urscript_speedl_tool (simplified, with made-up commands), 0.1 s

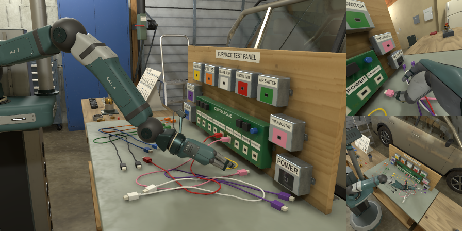R 152 343 813, 77 51 39, 45 -1 -89, 19, tips 15 23 124, 15 71 126, 6 43 74. Base. Camera 395, 0 24 97, 100 0 0

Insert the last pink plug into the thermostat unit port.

speedl(in_tool([0.009, -0.002, 0.056, 0.04, 0.00, -0.02]), a=5)
rq_move(205)
set_thumb([0.000, 0.000, 0.000])
set_index([0.000, 0.000, 0.000])
set_middle([0.000, 0.000, 0.000])
set_base([0.000, 0.000, 0.00])
